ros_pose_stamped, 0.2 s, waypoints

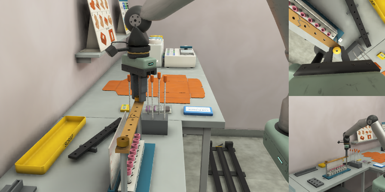R 549 49 176, 0 0 -100, 69 -73 0, 25. Camera 451 895 442, 9 -95 -30, -100 -9 0
pose: {position: {x: 0.5493, y: 0.0486, z: 0.1757}, orientation: {x: -0.929, y: -0.370, z: 0.001, w: 0.001}}
gripper: {position: 0.0254}

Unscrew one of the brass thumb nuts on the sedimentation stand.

pose: {position: {x: 0.5493, y: 0.0485, z: 0.1759}, orientation: {x: -0.929, y: -0.370, z: 0.001, w: 0.001}}
gripper: {position: 0.0000}
